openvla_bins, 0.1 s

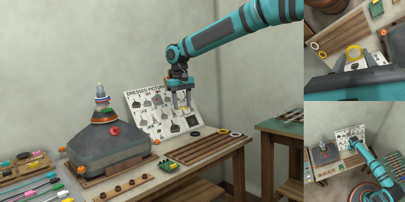R 133 20 1003, 11 97 20, -93 17 -32, 52. Camera 433, -10 -97 -20

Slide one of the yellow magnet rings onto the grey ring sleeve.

112 118 124 129 132 129 97
